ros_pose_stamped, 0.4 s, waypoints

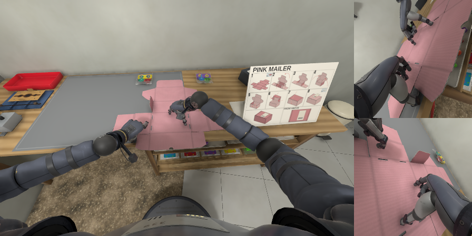R 566 -14 14, 2 1 -100, 68 74 2, 69, tips 15 -13 122, 15 99 125, 6 44 75, -10 40 66, -21 39 60. L 476 172 10, 37 4 -93, -75 61 -27, 35, tips 13 -12 110, 15 -81 111, 6 -43 75, -10 -40 66, -21 -39 60. Base. Head -2 52. Camera 121 -2 580, 62 -2 -79, -3 -100 0
right_pose: {position: {x: 0.5660, y: -0.0140, z: 0.0139}, orientation: {x: 0.362, y: 0.932, z: 0.010, w: 0.005}}
right_gripper: {position: 0.0690}
right_thumb: {thumb_x: 0.0148, thumb_y: -0.0127, thumb_z: 0.1224}
right_index: {index_x: 0.0151, index_y: 0.0990, index_z: 0.1254}
right_middle: {middle_x: 0.0060, middle_y: 0.0437, middle_z: 0.0747}
right_ring: {ring_x: -0.0101, ring_y: 0.0404, ring_z: 0.0663}
right_little: {little_x: -0.0215, little_y: 0.0386, little_z: 0.0596}
left_pose: {position: {x: 0.4762, y: 0.1717, z: 0.0095}, orientation: {x: -0.438, y: 0.879, z: -0.067, w: 0.178}}
left_gripper: {position: 0.0349}
left_thumb: {thumb_x: 0.0131, thumb_y: -0.0122, thumb_z: 0.1103}
left_index: {index_x: 0.0152, index_y: -0.0808, index_z: 0.1109}
left_middle: {middle_x: 0.0058, middle_y: -0.0434, middle_z: 0.0746}
left_ring: {ring_x: -0.0097, ring_y: -0.0399, ring_z: 0.0663}
left_little: {little_x: -0.0213, little_y: -0.0390, little_z: 0.0595}
base: {forward: 0.0000, left: 0.0000, turn_left: 0.000}
head: {pan: -0.029, tilt: 0.909}

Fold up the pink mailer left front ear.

right_pose: {position: {x: 0.5649, y: -0.0156, z: -0.0012}, orientation: {x: 0.361, y: 0.932, z: 0.001, w: 0.000}}
right_gripper: {position: 0.0538}
right_thumb: {thumb_x: 0.0143, thumb_y: -0.0076, thumb_z: 0.1234}
right_index: {index_x: 0.0166, index_y: 0.0924, index_z: 0.1272}
right_middle: {middle_x: 0.0060, middle_y: 0.0437, middle_z: 0.0746}
right_ring: {ring_x: -0.0102, ring_y: 0.0397, ring_z: 0.0666}
right_little: {little_x: -0.0213, little_y: 0.0386, little_z: 0.0594}
left_pose: {position: {x: 0.4784, y: 0.1670, z: 0.0188}, orientation: {x: -0.438, y: 0.879, z: -0.069, w: 0.177}}
left_gripper: {position: 0.0350}
left_thumb: {thumb_x: 0.0174, thumb_y: -0.0128, thumb_z: 0.1106}
left_index: {index_x: 0.0153, index_y: -0.0810, index_z: 0.1109}
left_middle: {middle_x: 0.0058, middle_y: -0.0434, middle_z: 0.0747}
left_ring: {ring_x: -0.0098, ring_y: -0.0399, ring_z: 0.0664}
left_little: {little_x: -0.0215, little_y: -0.0386, little_z: 0.0594}
